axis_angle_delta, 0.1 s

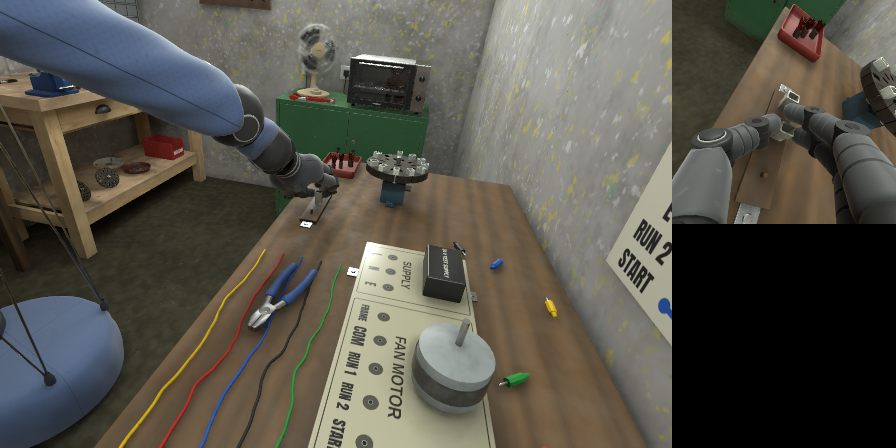R 872 -416 51, 55 58 -60, 83 -34 43, 7, tips 0 -15 176, 15 9 177, -15 20 178. Base. Camera 597 -1157 407, 36 79 -49, 93 -37 8

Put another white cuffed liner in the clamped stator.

position: -0.1 0.1 1.3; gripper: 0.0; thumb: 0.0 0.7 -0.3; index: 0.0 -0.3 -0.1; middle: 0.0 -0.7 -0.2
base: 0.0 0.0 0.0
